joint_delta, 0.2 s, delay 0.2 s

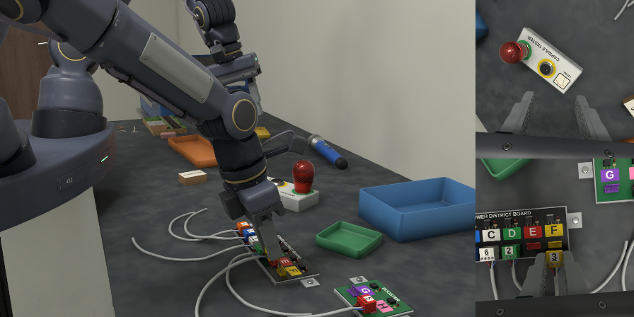R joints 26 58 35 97 103 -38 24, 549 -157 57, 27 15 -95, 50 -87 0, 19. L joints 27 26 38 118 118 -43 -43, 453 205 193, 29 1 -96, -95 8 -29, 50. Torso joints 573. Base. Camera 622 -826 399, -17 94 -28, 98 18 -1

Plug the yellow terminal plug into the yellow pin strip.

R496522496478499500486490 B500500500
